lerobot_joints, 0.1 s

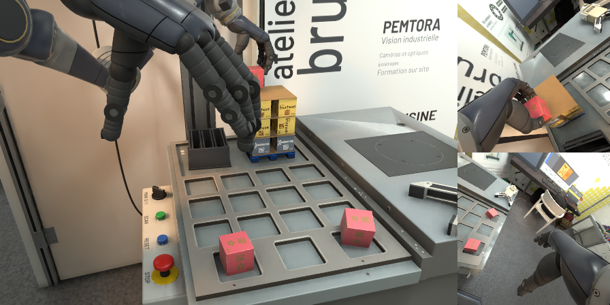R joints -83 78 47 113 -79 -100 -20, 398 -24 1040, 0 0 -100, 100 0 0, 96, tips 15 -12 123, 21 106 124, 4 106 125, -13 107 122, -28 104 102. L joints 70 65 -30 65 47 -88 -20, 480 612 940, 0 0 -100, -98 -22 0, 42, tips 15 -18 124, 21 -75 125, 4 -75 125, -12 -75 121, -27 -72 109. Torso joints 494. Base. Camera 458 -308 1157, -5 89 -44, 100 4 -2
{"right_j1.pos": -82.8, "right_j2.pos": 78.3, "right_j3.pos": 46.8, "right_j4.pos": 113.5, "right_j5.pos": -79.5, "right_j6.pos": -100.1, "right_j7.pos": -20.5, "right_grip.pos": 100, "right_thumb_x.pos": 14.9, "right_thumb_y.pos": -12.0, "right_thumb_z.pos": 123.1, "right_index_x.pos": 21.1, "right_index_y.pos": 105.6, "right_index_z.pos": 124.2, "right_middle_x.pos": 3.9, "right_middle_y.pos": 106.3, "right_middle_z.pos": 125.3, "right_ring_x.pos": -12.5, "right_ring_y.pos": 106.7, "right_ring_z.pos": 121.6, "right_little_x.pos": -28.1, "right_little_y.pos": 104.4, "right_little_z.pos": 102.2, "left_j1.pos": 69.6, "left_j2.pos": 65.3, "left_j3.pos": -30.3, "left_j4.pos": 65.4, "left_j5.pos": 47.0, "left_j6.pos": -88.2, "left_j7.pos": -20.2, "left_grip.pos": 44, "left_thumb_x.pos": 15.3, "left_thumb_y.pos": -18.0, "left_thumb_z.pos": 124.3, "left_index_x.pos": 21.2, "left_index_y.pos": -75.0, "left_index_z.pos": 125.3, "left_middle_x.pos": 4.2, "left_middle_y.pos": -75.4, "left_middle_z.pos": 125.5, "left_ring_x.pos": -11.9, "left_ring_y.pos": -75.2, "left_ring_z.pos": 121.4, "left_little_x.pos": -27.4, "left_little_y.pos": -71.5, "left_little_z.pos": 109.3, "t1.pos": 494.5, "forward.pos": 0.0, "left.pos": 0.0, "turn_left.pos": 0.0}

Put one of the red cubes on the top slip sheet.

{"right_j1.pos": -82.8, "right_j2.pos": 78.3, "right_j3.pos": 46.8, "right_j4.pos": 113.5, "right_j5.pos": -79.5, "right_j6.pos": -100.1, "right_j7.pos": -20.5, "right_grip.pos": 100, "right_thumb_x.pos": 14.9, "right_thumb_y.pos": -12.0, "right_thumb_z.pos": 123.1, "right_index_x.pos": 21.1, "right_index_y.pos": 105.6, "right_index_z.pos": 124.3, "right_middle_x.pos": 3.9, "right_middle_y.pos": 106.3, "right_middle_z.pos": 125.3, "right_ring_x.pos": -12.6, "right_ring_y.pos": 106.7, "right_ring_z.pos": 121.6, "right_little_x.pos": -28.2, "right_little_y.pos": 104.3, "right_little_z.pos": 102.2, "left_j1.pos": 69.9, "left_j2.pos": 63.8, "left_j3.pos": -30.3, "left_j4.pos": 66.4, "left_j5.pos": 46.4, "left_j6.pos": -87.2, "left_j7.pos": -19.4, "left_grip.pos": 30, "left_thumb_x.pos": 15.3, "left_thumb_y.pos": -20.0, "left_thumb_z.pos": 124.3, "left_index_x.pos": 21.1, "left_index_y.pos": -74.1, "left_index_z.pos": 125.3, "left_middle_x.pos": 4.2, "left_middle_y.pos": -75.4, "left_middle_z.pos": 125.5, "left_ring_x.pos": -12.0, "left_ring_y.pos": -75.3, "left_ring_z.pos": 121.4, "left_little_x.pos": -27.0, "left_little_y.pos": -71.6, "left_little_z.pos": 109.3, "t1.pos": 494.5, "forward.pos": -0.2, "left.pos": 0.1, "turn_left.pos": 0.0}
